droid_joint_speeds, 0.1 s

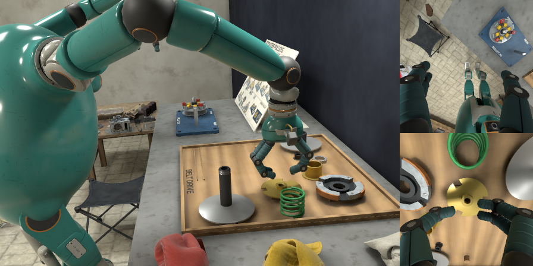R joints 49 114 -71 89 -63 60 20, 304 -639 53, 0 0 -100, -82 57 0, 36, tips 0 -27 130, 12 26 131, -12 26 131. L joints 106 55 -61 87 -77 108 -30, 488 148 284, 0 0 -100, 0 -100 0, 126, tips 0 75 145, 12 -74 147, -12 -74 147. Torso joints 469. Base. Camera -317 -1100 441, 60 72 -34, 75 -66 -7

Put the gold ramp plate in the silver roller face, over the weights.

[-0.04, -0.04, -0.04, 0.00, -0.01, -0.09, 0.00, 0.71, 0.000, 0.000, 0.000, 0.000, 0.000, 0.000, 0.000, 0.000, 0.000, 0.00, 0.00, 0.00, 0.00, 0.00, 0.00, 0.00, 0.00, 0.000, 0.000, 0.000, 0.000, 0.000, 0.000, 0.000, 0.000, 0.000, 0.000, 0.000, 0.000, 0.00]
